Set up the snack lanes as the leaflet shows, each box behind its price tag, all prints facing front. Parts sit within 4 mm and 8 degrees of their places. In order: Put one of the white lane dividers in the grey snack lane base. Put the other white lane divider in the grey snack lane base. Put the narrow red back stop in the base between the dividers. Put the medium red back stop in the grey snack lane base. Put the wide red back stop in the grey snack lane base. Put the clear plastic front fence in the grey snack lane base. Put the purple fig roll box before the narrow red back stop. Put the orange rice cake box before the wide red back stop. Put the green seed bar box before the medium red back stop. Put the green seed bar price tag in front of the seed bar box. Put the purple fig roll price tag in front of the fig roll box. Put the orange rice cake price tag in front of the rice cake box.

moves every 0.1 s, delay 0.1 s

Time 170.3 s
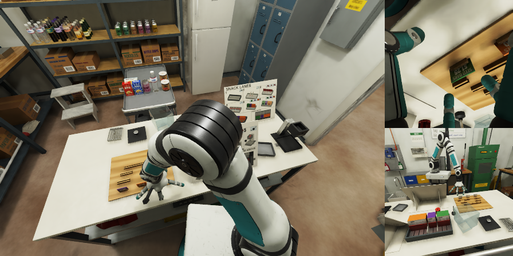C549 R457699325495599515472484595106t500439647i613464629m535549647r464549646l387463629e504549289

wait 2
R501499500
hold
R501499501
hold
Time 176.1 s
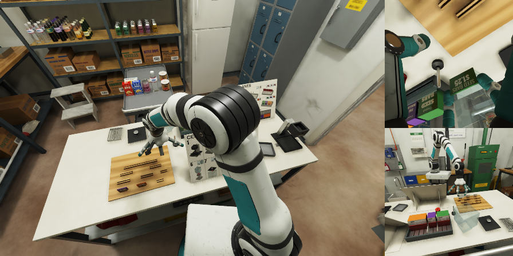C549 R456673374494598519472480594089t500448647i613463629m531542647r469542647l387463629e514549300

R533503542503501500500
R537506538
R541509533502500501500
R544514528503500501500m494499500
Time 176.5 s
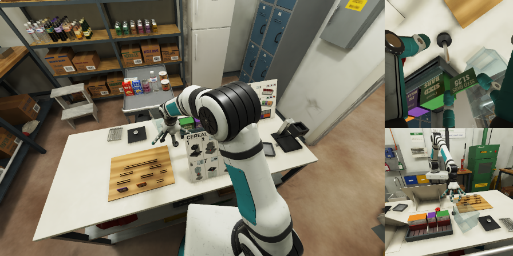C549 R471676392494598521473478594089t500448647i613463629m531542647r469542647l387463629e518553309

R544520523
R542526518502501500500
R536532512
R528536507r506500499
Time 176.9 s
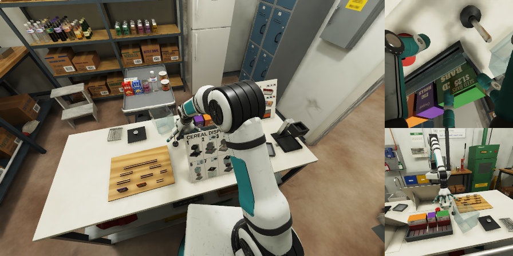C549 R490688403493597524474475593088t500448647i613463629m531542647r469542647l387463629e524558319

R518534503502500500500
R509529500m494499499
R504520499r506499499
R502511499
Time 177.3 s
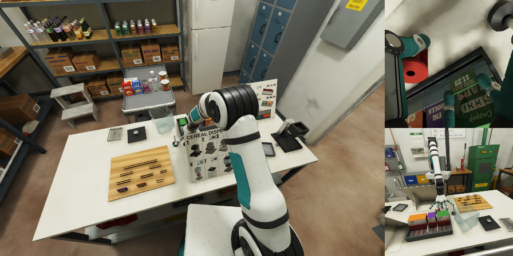C549 R495701404493597525474474593089t500448647i613463629m531542647r469543646l387463629e525563324

R501504499
hold
R501499499m494500499
hold
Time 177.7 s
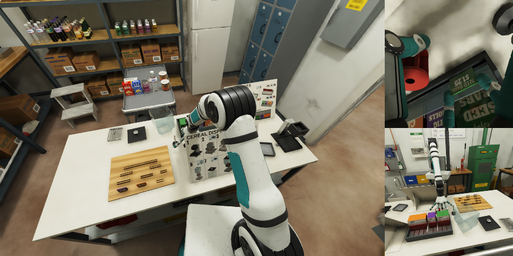C549 R495703404493596525474474593088t500448647i613463629m531542647r469543646l387463629e524565326

hold
R500500500500501500500r506498500
R498502502499502500500
R498502503
